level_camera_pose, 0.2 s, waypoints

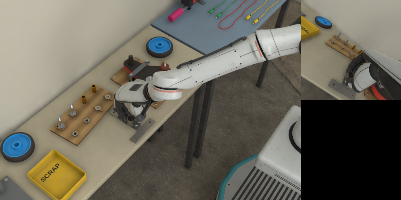R -63 1115 806, 1 100 0, -79 1 62, 20, tips 22 46 176, 33 85 178, 9 88 178, -14 61 79, -31 60 72. Base. Camera 1146, 0 78 62, 100 0 0
R484779452501600500421501562020t500500500i500500500m500500500r500500500l500500500 B500500500

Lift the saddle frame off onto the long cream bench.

R484779451501600500421501562007t500499500l501500500
